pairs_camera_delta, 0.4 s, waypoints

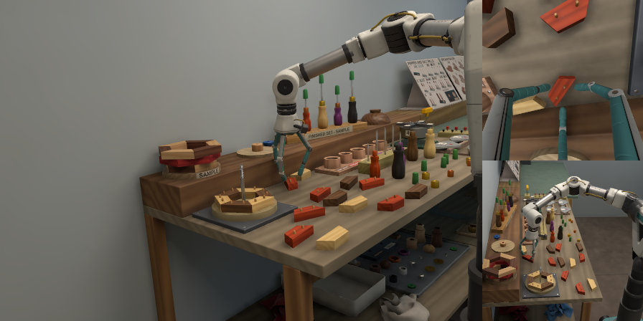R 154 42 1390, 7 93 37, -100 9 -4, 59, tips 0 -36 200, 31 18 199, -31 18 200. Base. Camera 403, -7 -97 -22

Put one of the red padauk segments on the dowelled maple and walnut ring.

position x=+4 y=+30 z=+7 rotation rx=+0.2 ry=+0.0 rz=+0.0 grip=+1 thumb thumb_x=+0 thumb_y=+0 thumb_z=+0 index index_x=+0 index_y=-1 index_z=+0 middle middle_x=+0 middle_y=+0 middle_z=+0 | base forward=+0 left=+0 turn_left=+0.0
